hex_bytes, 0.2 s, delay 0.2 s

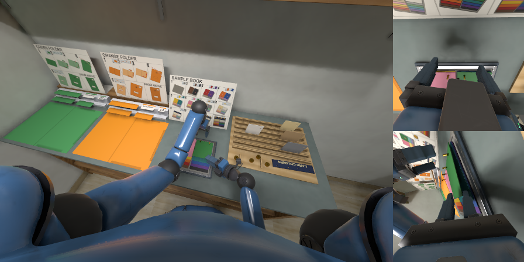R 69 682 296, -65 42 64, 29 91 -30, 22. L 17 669 474, 1 100 8, 91 2 -41, 94. Base. Camera 731, 0 81 58, 100 0 0

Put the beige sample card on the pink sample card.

A327EC76765097989EC30800800800800800800000800800800
